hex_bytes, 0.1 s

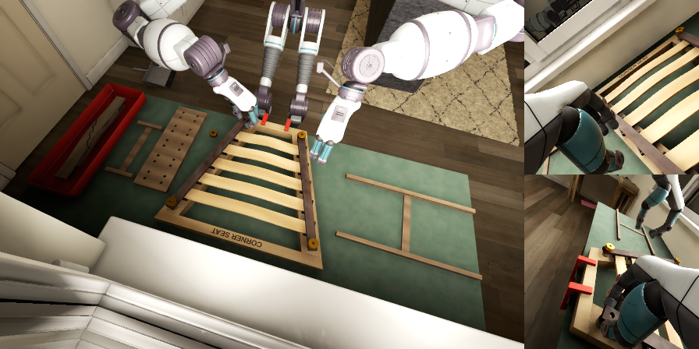R -38 703 612, 3 100 5, 83 1 -55, 20, tips 22 37 153, 33 78 154, 8 78 154. L 199 635 439, 0 100 0, 36 0 93, 36, tips 21 -29 153, 34 -86 154, 9 -86 154. Base. Camera 789, 3 88 48, 100 -3 0

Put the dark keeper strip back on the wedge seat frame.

7FC7FB80F7F77F3800F4D800800800800800800800800800800800800800800800B2F800800800800800800800800800800800800
